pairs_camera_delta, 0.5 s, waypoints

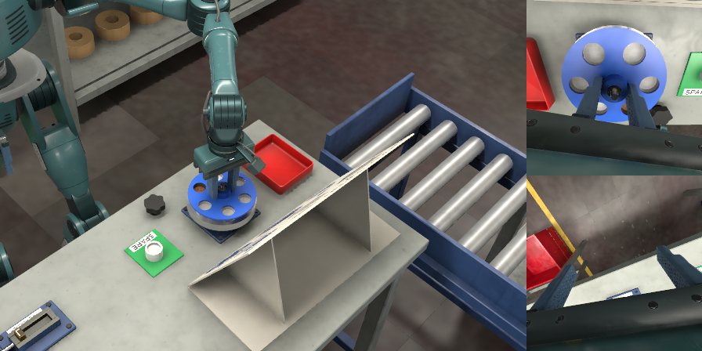R -522 6 1281, -7 68 73, 83 -37 43, 110. L -83 25 1432, -8 67 73, -84 35 -42, 33. Base. Camera 1151, 7 -68 -73

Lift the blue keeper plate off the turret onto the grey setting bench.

R: position x=+0 y=+0 z=+0 rotation rx=-0.2 ry=-0.1 rz=+0.1 | L: position x=+2 y=-17 z=-18 rotation rx=+0.1 ry=-0.2 rz=-0.1 grip=-13 | base forward=+0 left=+0 turn_left=+0.0
